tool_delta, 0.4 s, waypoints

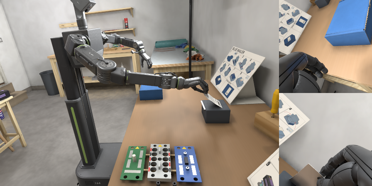R 289 350 807, 66 74 -10, 73 -67 -11, 0, tips 13 35 104, 18 44 105, 3 43 105, -10 42 101, -23 41 92. L 18 367 1492, -5 100 4, -70 -7 71, 60, tips 13 -3 105, 18 -76 106, 3 -76 105, -11 -76 102, -22 -74 92. Base. Camera 1360, -4 38 93, 100 10 0

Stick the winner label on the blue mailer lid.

R500533457500500500500t501509496i499494498m501496498r500500500 L500501500500500500499t500500500i500500500m500501500r500500500l499497499 B500500500
